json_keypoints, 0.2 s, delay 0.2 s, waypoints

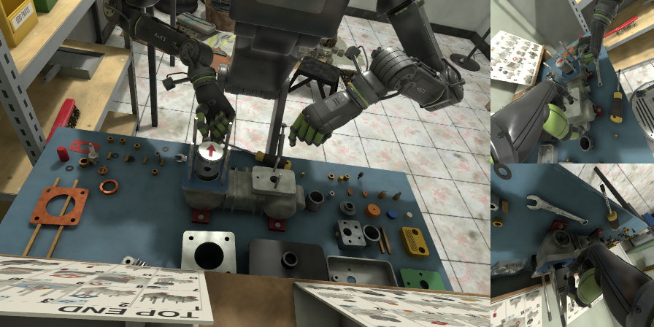R 373 -150 140, 100 -1 -4, -2 66 -75, 3, tips 17 33 107, 18 57 108, 7 44 66, -10 42 59, -22 41 54. L 370 73 182, 0 0 -100, -31 95 0, 39, tips 15 -10 124, 15 -84 125, 7 -43 74, -10 -40 66, -21 -39 60. Base. Camera 892 -154 662, -66 13 -74, -1 98 18
{"right": {"points": [253.3, -149.0, 144.5, 373.4, -157.9, 148.6, 373.0, -142.9, 131.5], "thumb": [16.8, 33.0, 106.6], "index": [18.4, 57.4, 108.2], "middle": [6.5, 44.1, 66.0], "ring": [-9.9, 41.9, 58.9], "little": [-21.7, 40.7, 53.6]}, "left": {"points": [370.7, 73.0, 302.0, 360.9, 101.3, 182.1, 379.4, 45.0, 182.0], "thumb": [14.8, -9.6, 124.1], "index": [15.1, -84.3, 125.2], "middle": [6.6, -43.4, 74.4], "ring": [-9.8, -40.2, 66.0], "little": [-21.3, -39.3, 59.7]}, "base": [0.0, 0.0, 0.000]}

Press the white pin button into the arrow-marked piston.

{"right": {"points": [274.3, -144.0, 142.5, 394.5, -148.9, 148.3, 394.0, -135.9, 132.8], "thumb": [16.8, 36.8, 104.5], "index": [18.9, 53.2, 105.9], "middle": [6.5, 45.1, 64.0], "ring": [-9.9, 43.2, 56.3], "little": [-21.7, 42.0, 50.8]}, "left": {"points": [370.7, 72.5, 301.7, 361.8, 100.4, 181.6, 380.2, 44.3, 181.8], "thumb": [14.8, -8.8, 124.8], "index": [15.2, -84.5, 125.2], "middle": [6.6, -43.3, 73.6], "ring": [-9.9, -40.1, 65.2], "little": [-20.9, -39.5, 58.8]}, "base": [0.4, 0.0, 0.001]}
